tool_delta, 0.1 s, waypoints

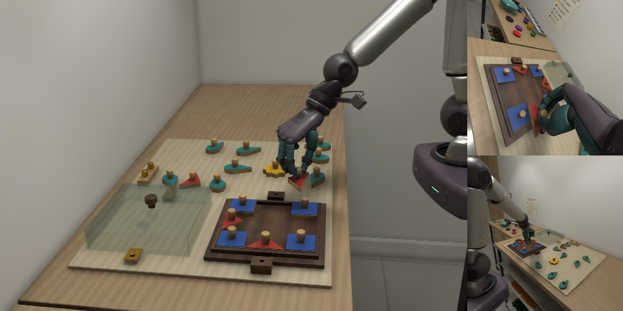R 125 502 1065, -2 100 1, -89 -1 -45, 10, tips 16 34 124, 24 59 125, 6 59 125, -10 43 56, -22 42 51. Base. Camera 626, -2 40 92, 100 4 0

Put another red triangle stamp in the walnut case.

R579534520499501471490t500510497i499496499m500495498r500500500l500500500 B499501500
